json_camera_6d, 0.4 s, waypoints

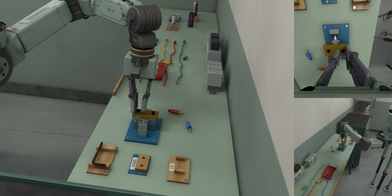R -22 19 1024, -6 90 44, -98 -14 15, 15. Base. Camera 543, 6 -90 -44
{"arm": {"position": [-0.022, 0.019, 1.024], "rotation": [-0.193, 0.422, -0.886, -0.979, -0.138, 0.148], "gripper": 0.015}, "base": [0.000, 0.000, 0.000]}

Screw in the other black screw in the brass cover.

{"arm": {"position": [-0.025, 0.019, 1.024], "rotation": [0.250, 0.440, -0.863, -0.967, 0.059, -0.250], "gripper": 0.015}, "base": [0.000, 0.000, 0.000]}
